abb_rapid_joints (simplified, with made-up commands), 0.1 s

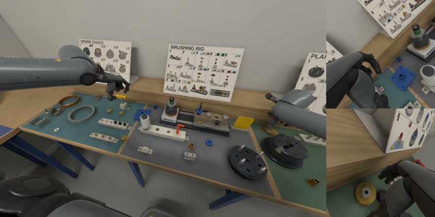R joints 68 76 -80 86 56 -73 97, 658 -478 942, 0 0 -100, 48 -88 0, 84, tips 17 -4 123, 28 97 125, 6 97 125, -13 40 67. L joints 29 126 -25 132 104 -40 28, 499 339 1089, 0 0 -100, -98 18 0, 30, tips 17 -15 108, 27 -78 109, 6 -44 75, -13 -41 66. Torso joints 638. Base. Head 15 42. Camera 131 21 1399, 72 19 -67, 26 -97 0
T_ROB_R: MoveAbsJ [67.5,75.8,-80.4,86.3,55.9,-73.0,97.3], v10, fine, tool0;
T_ROB_R: g_MoveTo 84.1;
T_ROB_R: Set_thumb [17.0,-3.8,123.4];
T_ROB_R: Set_index [28.2,96.8,124.8];
T_ROB_R: Set_middle [5.6,96.7,124.8];
T_ROB_R: Set_ring [-13.1,40.4,66.5];
T_ROB_L: MoveAbsJ [28.9,126.1,-25.4,131.6,103.5,-39.9,28.4], v10, fine, tool0;
T_ROB_L: g_MoveTo 29.6;
T_ROB_L: Set_thumb [16.7,-14.8,108.0];
T_ROB_L: Set_index [26.8,-78.0,109.4];
T_ROB_L: Set_middle [5.6,-43.7,74.8];
T_ROB_L: Set_ring [-13.2,-40.7,66.2];
Set_torso [637.8];
Set_base [0.0,0.0,0.0];
Set_head [15.0,42.0];

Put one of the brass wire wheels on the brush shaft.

T_ROB_R: MoveAbsJ [67.9,72.4,-80.4,82.8,56.1,-76.1,101.0], v150, fine, tool0;
T_ROB_R: Set_thumb [16.8,-3.0,123.3];
T_ROB_R: Set_index [28.1,96.9,124.8];
T_ROB_R: Set_middle [5.6,97.5,124.6];
T_ROB_R: Set_ring [-13.5,40.7,65.9];
T_ROB_L: MoveAbsJ [28.8,125.9,-25.3,131.5,103.4,-40.0,28.4], v10, fine, tool0;
T_ROB_L: g_MoveTo 29.8;
T_ROB_L: Set_thumb [16.8,-14.7,108.0];
T_ROB_L: Set_index [27.2,-78.0,109.4];
T_ROB_L: Set_middle [5.6,-43.9,74.5];
T_ROB_L: Set_ring [-13.3,-40.7,66.3];
